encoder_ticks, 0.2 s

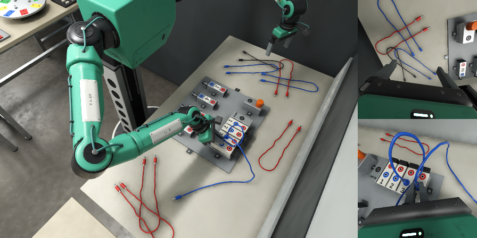R joints 74 44 -104 118 27 -50 68, 572 -102 96, 58 34 -74, 50 -86 -1, 11. L joints 99 68 -105 102 -88 83 -170, 556 431 210, -1 0 -100, -39 -92 1, 110. Torso joints 737. Base. Camera 725 -598 956, -34 46 -82, 81 59 -1
2893,2554,866,3389,2355,1481,2823,11,3172,2826,853,3210,1046,2989,119,110,737,0,0,2048

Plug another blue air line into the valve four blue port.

2888,2554,866,3387,2350,1482,2824,0,3172,2826,853,3210,1046,2989,119,110,737,0,0,2048
